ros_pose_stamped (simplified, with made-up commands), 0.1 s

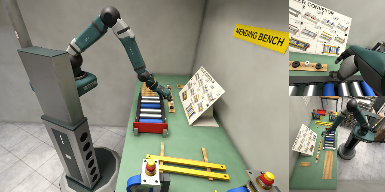R 285 -534 122, 38 -9 -92, -10 -99 6, 19, tips 15 23 124, 16 70 125, 6 44 74. Base. Camera -548 -728 654, 79 33 -52, 40 -92 2
pose: {position: {x: 0.2850, y: -0.5342, z: 0.1220}, orientation: {x: 0.979, y: -0.044, z: 0.194, w: 0.037}}
gripper: {position: 0.0185}
thumb: {thumb_x: 0.0152, thumb_y: 0.0232, thumb_z: 0.1243}
index: {index_x: 0.0156, index_y: 0.0699, index_z: 0.1254}
middle: {middle_x: 0.0061, middle_y: 0.0436, middle_z: 0.0743}
base: {forward: 0.0000, left: 0.0000, turn_left: 0.000}

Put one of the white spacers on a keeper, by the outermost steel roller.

pose: {position: {x: 0.3130, y: -0.5385, z: 0.1196}, orientation: {x: 0.987, y: 0.020, z: 0.159, w: 0.034}}
gripper: {position: 0.0187}
thumb: {thumb_x: 0.0154, thumb_y: 0.0231, thumb_z: 0.1243}
index: {index_x: 0.0155, index_y: 0.0701, index_z: 0.1254}
middle: {middle_x: 0.0065, middle_y: 0.0436, middle_z: 0.0748}
